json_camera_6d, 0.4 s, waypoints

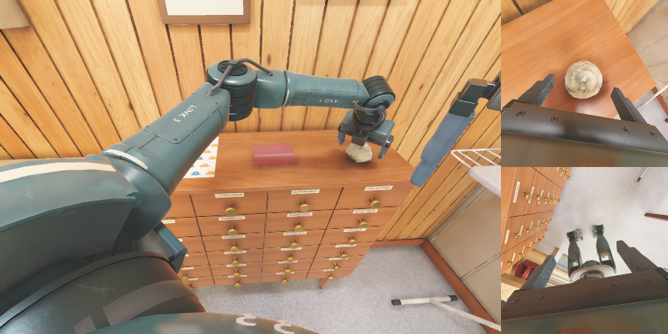R 215 30 166, 0 78 63, 75 42 -51, 110. L 328 -60 594, 33 43 84, 75 42 -51, 102. Camera 379, 0 -78 -63
{"right": {"position": [0.215, 0.030, 0.166], "rotation": [0.661, -0.474, 0.582, 0.751, 0.418, -0.512], "gripper": 0.110}, "left": {"position": [0.328, -0.060, 0.594], "rotation": [0.569, -0.801, 0.187, 0.753, 0.415, -0.511], "gripper": 0.102}}

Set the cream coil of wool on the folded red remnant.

{"right": {"position": [0.215, 0.030, 0.166], "rotation": [0.661, -0.474, 0.582, 0.751, 0.418, -0.512], "gripper": 0.110}, "left": {"position": [0.338, -0.043, 0.622], "rotation": [0.567, -0.802, 0.185, 0.753, 0.414, -0.511], "gripper": 0.102}}
